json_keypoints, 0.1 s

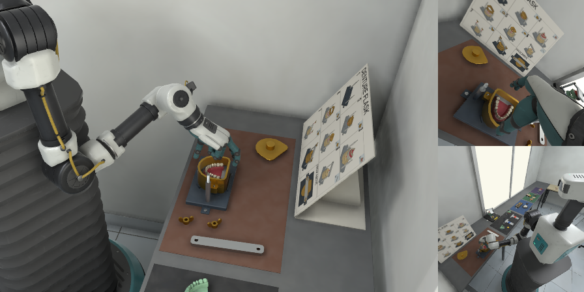R 379 -356 100, 1 -1 -100, 59 -81 2, 96, tips 15 -8 124, 24 103 125, 7 104 126, -10 42 57, -22 41 52. Base. Camera -304 -1042 999, 53 53 -66, 72 -69 4
{"arm": {"points": [378.1, -354.4, 219.9, 345.0, -309.2, 99.0, 413.3, -402.8, 100.9], "thumb": [14.5, -7.5, 124.4], "index": [24.1, 103.1, 125.1], "middle": [6.6, 103.7, 125.8], "ring": [-9.9, 42.4, 56.7], "little": [-22.2, 41.3, 51.7]}, "base": [0.0, 0.0, 0.000]}

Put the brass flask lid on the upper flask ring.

{"arm": {"points": [415.1, -357.1, 252.9, 377.7, -314.0, 132.4, 452.6, -402.6, 133.3], "thumb": [14.6, -10.9, 123.5], "index": [24.0, 105.0, 124.9], "middle": [6.6, 105.6, 125.8], "ring": [-10.0, 41.2, 61.2], "little": [-21.6, 39.5, 55.8]}}
